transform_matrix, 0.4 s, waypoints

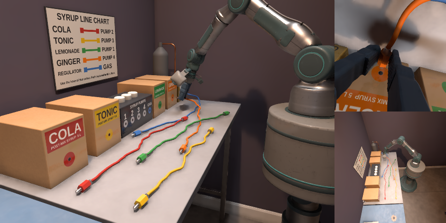R 720 -47 60, 30 12 -95, -39 92 -1, 20. Base. Camera -217 977 382, 69 -67 -28, -70 -72 0
matrix: -0.872 -0.387 0.299 0.720 -0.368 0.922 0.120 -0.047 -0.322 -0.005 -0.947 0.060; gripper: 0.020
base: 0.000 0.000 0.000

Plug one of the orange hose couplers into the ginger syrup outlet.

matrix: -0.872 -0.389 0.298 0.726 -0.370 0.921 0.120 -0.043 -0.322 -0.006 -0.947 0.060; gripper: 0.000
